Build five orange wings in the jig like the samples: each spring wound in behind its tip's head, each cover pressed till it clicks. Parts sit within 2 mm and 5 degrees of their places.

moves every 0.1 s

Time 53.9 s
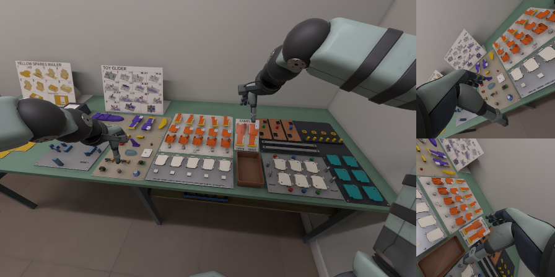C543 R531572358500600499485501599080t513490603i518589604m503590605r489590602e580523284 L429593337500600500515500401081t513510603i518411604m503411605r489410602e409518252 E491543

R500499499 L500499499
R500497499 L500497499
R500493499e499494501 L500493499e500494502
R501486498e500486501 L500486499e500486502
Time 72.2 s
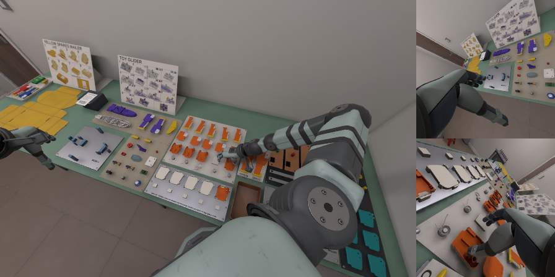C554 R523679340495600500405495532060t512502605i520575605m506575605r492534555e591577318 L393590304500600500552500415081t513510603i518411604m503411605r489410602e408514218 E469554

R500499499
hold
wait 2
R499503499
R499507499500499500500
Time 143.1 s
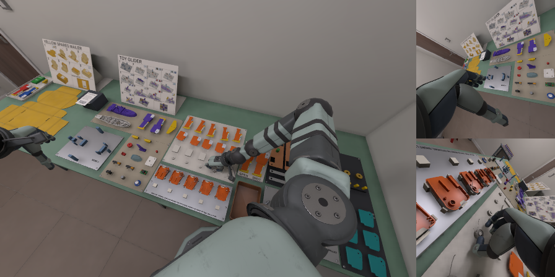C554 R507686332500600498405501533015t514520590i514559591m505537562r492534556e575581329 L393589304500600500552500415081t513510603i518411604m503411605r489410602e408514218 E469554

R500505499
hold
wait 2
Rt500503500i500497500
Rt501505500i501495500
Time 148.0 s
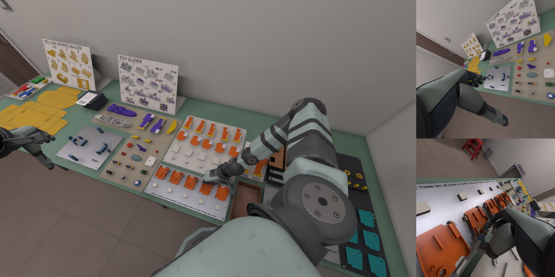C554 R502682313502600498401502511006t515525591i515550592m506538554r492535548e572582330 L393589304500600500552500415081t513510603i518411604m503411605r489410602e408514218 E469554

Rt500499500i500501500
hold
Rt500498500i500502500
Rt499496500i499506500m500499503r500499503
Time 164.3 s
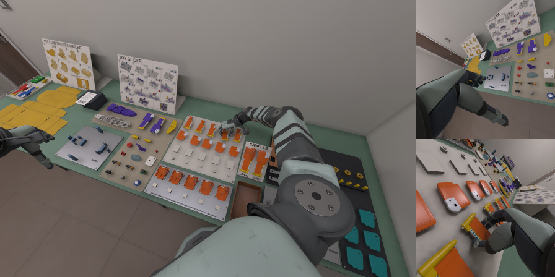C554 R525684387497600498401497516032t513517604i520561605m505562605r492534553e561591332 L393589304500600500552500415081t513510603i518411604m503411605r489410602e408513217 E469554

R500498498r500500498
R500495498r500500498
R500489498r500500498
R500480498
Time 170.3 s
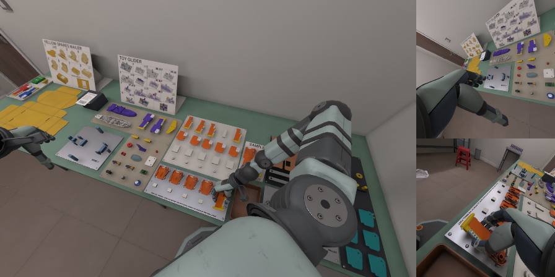C554 R513676293499589454405514529032t513517604i520561605m505561605r491536547e583579324 L393589304500600500552500415081t513510603i518411604m503411605r489410602e407514218 E469554

R499500500
hold
hold
hold
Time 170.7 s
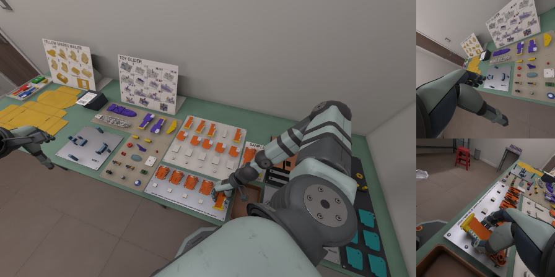C554 R513676293499589453405514529032t513517604i520561605m505561605r491536547e584579324 L393589304500600500552500415081t513510603i518411604m503411605r489410602e408514218 E469554

hold
hold
hold
hold
hold
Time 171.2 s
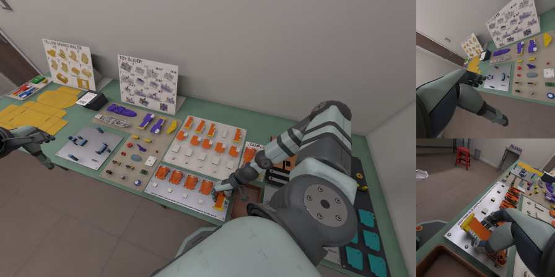C554 R513676293499588453405514529032t513517604i520561605m505561605r491536547e584579324 L393589304500600500552500415081t513510603i518411604m503411605r489410602e408514218 E469554

hold
R497499499500501502500
R495500500500502505500
R496502498503503510500
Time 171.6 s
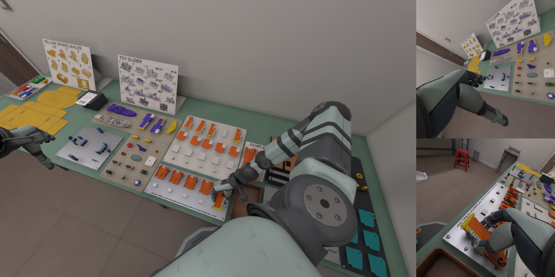C554 R512676293495588454405511530032t513517604i520561605m505561605r491536547e584580324 L393589304500600500552500415081t513510603i518411604m503411605r489410602e408514218 E469554

R500504496507504512500
R502505496511503507500
R501505496512502500500
R499506496513501496500
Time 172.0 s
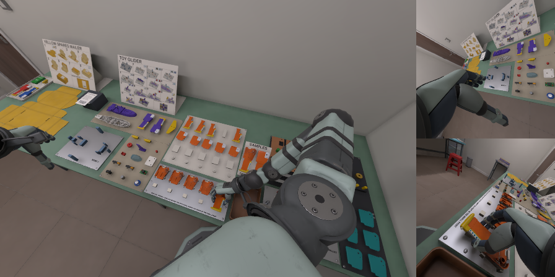C554 R511678292485593466406498534032t514517604i520561605m505561605r491536547e586584321 L393589304500600500552500415081t513510603i518411604m503411605r489410602e407514218 E469554

R498507496514500496500
R499506496513500496500
R500505496511500496500
R500503496507500497500
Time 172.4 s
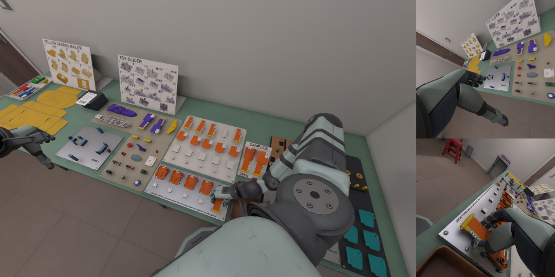C554 R511681291491598483406497534032t514516604i520561605m505561605r491536547e584589322 L393589304500600500552500415081t513510603i518411604m503411605r489410602e408514218 E469554

R499502497503500499500
hold
R500500499
hold
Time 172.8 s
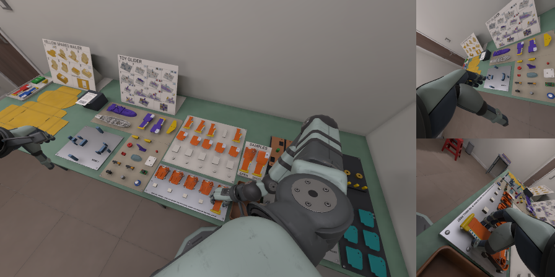C554 R511682291492599486406497534032t514516604i520561605m505561605r491536547e583591323 L393589304500600500552500415081t513510603i518411604m503411605r489410602e408514218 E469554

hold
hold
Rt500521495i500489497
hold
hold
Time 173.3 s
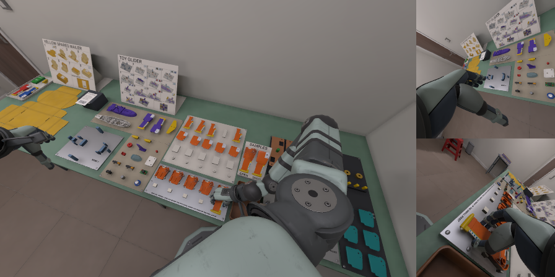C554 R511682291492599486406497534032t513516604i521561605m505561605r491536547e583591323 L393589304500600500552500415081t513510603i518411604m503411605r489410602e408514218 E469554

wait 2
Rt501518496i499492498m499492498
Rt500507499i500497499m500497499
Rt500499500i500501500m500501500
hold
Rt500499500i500501500m500501500
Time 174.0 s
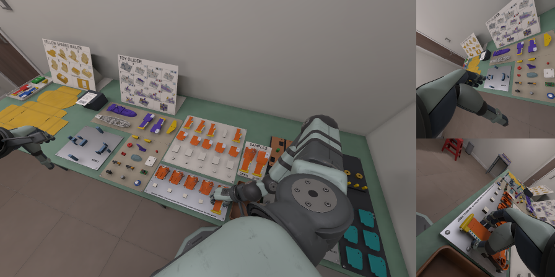C554 R511682291492599486406497534035t513514605i521562605m505562605r491536547e583591323 L393589304500600500552500415081t513510603i518411604m503411605r489410602e408514218 E469554

R500499499i500501500m500501500
Rt500498500i500503500m500503500
Rt500494500i500506500m500506500r500499502
Rt500492500i499508500m500508500r500499504
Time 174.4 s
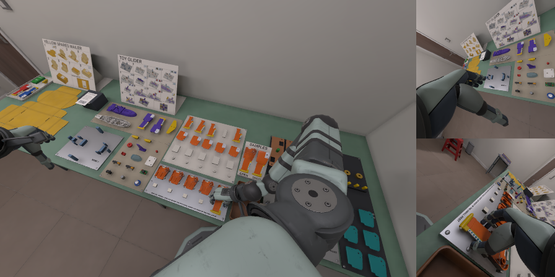C554 R511681291492599486406497534043t513511605i521566605m505566605r491535548e583591323 L393589304500600500552500415081t513510603i518411604m503411605r489410602e408514218 E469554

Rt500495500r500499504
Rr501499505
Rr501499504
Rr500499504
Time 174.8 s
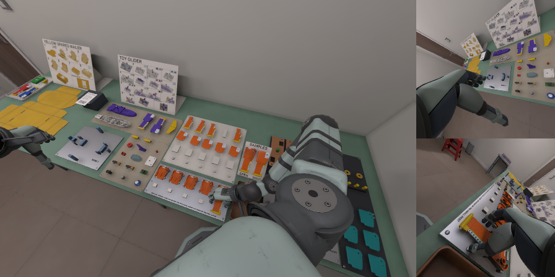C554 R511681291492599486406497534051t513507605i520571605m505571605r492534554e583591323 L393589304500600500552500415081t513510603i518411604m503411605r489410602e408514218 E469554

hold
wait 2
R500499499
R500494499
R500488499
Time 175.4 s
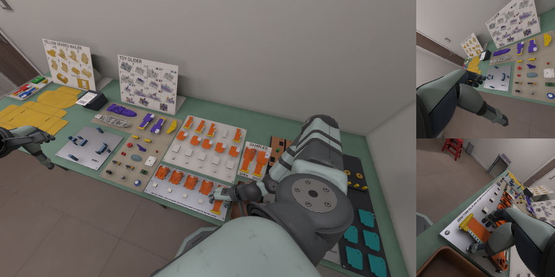C554 R511681291492599486406497534051t513507605i520571605m505571605r491534555e583590322 L393589304500600500552500415081t513510603i518411604m503411605r489410602e408514218 E469554

R503483506
R506482516501500500500e525478486
R511487530502500500500e527475483
R515494541e523480482
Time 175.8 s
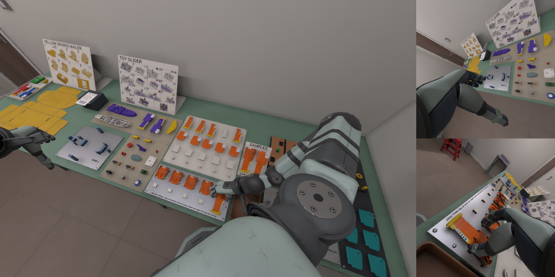C554 R514675298492599487406497534051t513507605i520571605m505571605r491534555e592583318 L393589304500600500552500415081t513510603i518411604m503411605r489410602e408514218 E469554

R517499548502500499500e519486483
R517500550502500499500
R516499551503500499500
R514499552
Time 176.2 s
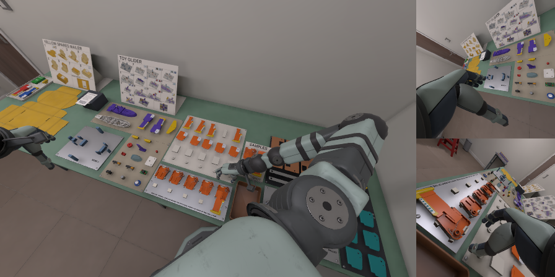C554 R520675319493599490406496534051t513507605i520571605m505571605r491534555e598578311 L393589304500600500552500415081t513510603i518411604m503411605r489410602e408514218 E469554

R512499552502499499500
R511499553503499499500
R512499552
R513499552503500500500
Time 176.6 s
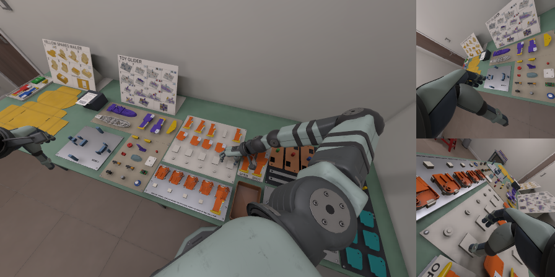C554 R526675341494600493406496533051t513507605i520571605m505571605r491534555e595576315 L393589304500600500552500415081t513510603i518411604m503411605r489410602e408514218 E469554

R514499551503500499500
R515499551503500499500
R516498550503500499500
R518499550
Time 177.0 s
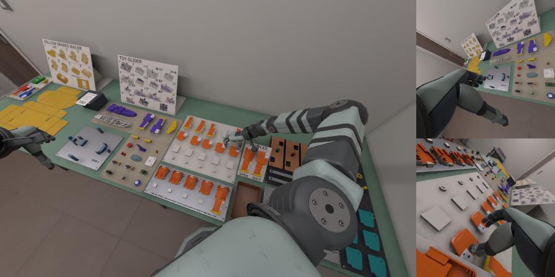C554 R532674363495600497405496532051t513507605i520571605m505571605r491534555e588575321 L393589304500600500552500415081t513510603i518411604m503411605r489410602e408514218 E469554

R518501546502500499500
R518504543503500499500
R519508532
R518510520502500500500
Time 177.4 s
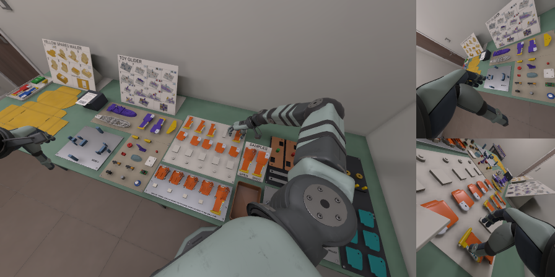C554 R539677381495600499405496532051t513507605i520571605m505571605r491534555e579579327 L393589304500600500552500415081t513510603i518411604m503411605r489410602e408514218 E469554

R513508510
R506504505
R501501501
hold
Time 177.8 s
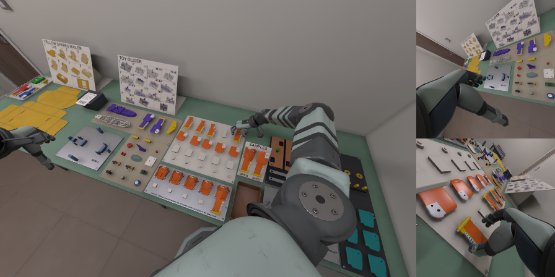C554 R543679384495600500405495532051t513507605i520571605m505571605r491534555e577584327 L393589304500600500552500415081t513510603i518411604m503411605r489410602e408514218 E469554

R499499499
hold
hold
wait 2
R500498498
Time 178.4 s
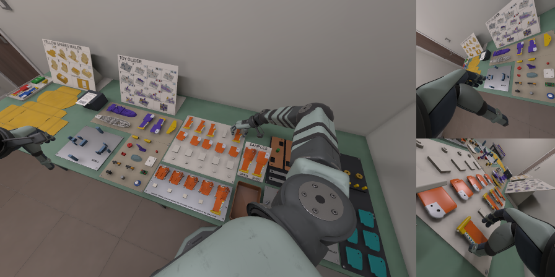C554 R543680384495600500405495532051t513507605i520571605m505571605r491534555e577584327 L393589304500600500552500415081t513510603i518411604m503411605r489410602e408514218 E469554

hold
hold
hold
R500504499500500499500t500503500i500496500m500497500
R500510499t500505500i500495500m500495500
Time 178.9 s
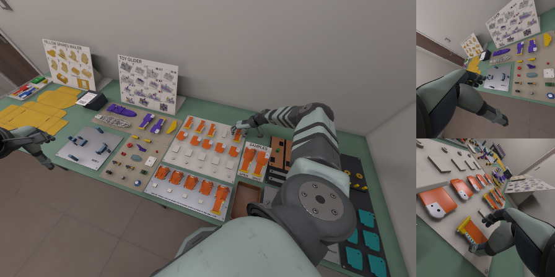C554 R543680384496600500405496532051t513507605i520570605m505571605r491534555e577584327 L393589304500600500552500415081t513510603i518411604m503411605r489410602e408514218 E469554

R500511499500500499500i500495500
R500508499t500505500i500495500m500495500
Rt500504500i500495500m500495500
R500501498t500504500i500495500m500495500
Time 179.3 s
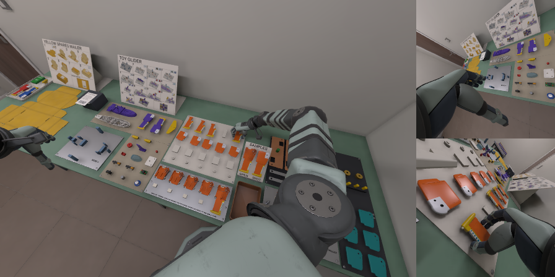C554 R543684384496600500405497532039t513513605i520564605m505565605r491534555e575588328 L393589304500600500552500415081t513510603i518411604m503411605r489410602e408514218 E469554

Rt500504500i500495500m500495500
Rt500504500i500498500m500495500
Rt500501500i499500500m500499500
Rt500509498i499496499m500497499r500500499
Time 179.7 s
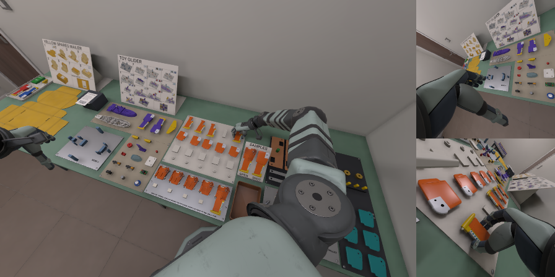C554 R543684384496600500405497532035t513514605i520561605m505561606r491534555e575588328 L393589304500600500552500415081t513510603i518411604m503411605r489410602e408514218 E469554

Rt501518496i499492498m500494497r500500497
Rt502522495i499490498m500491497
Ri499490498m499490497
R499498499t502521495i499489498m499489497r500500498
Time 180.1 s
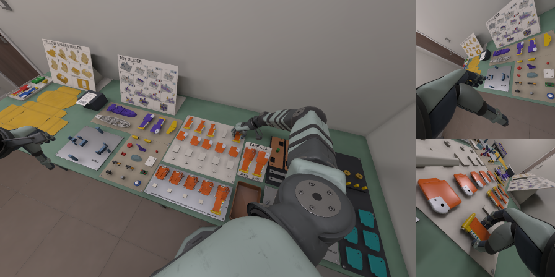C554 R543684384496600500405497532032t513516604i520561605m506561605r491534553e575588328 L393589304500600500552500415081t513510603i518411604m503411605r489410602e408514218 E469554

R499494499r500500498
R499489498r500500498
R500480498r500501498
R499473496
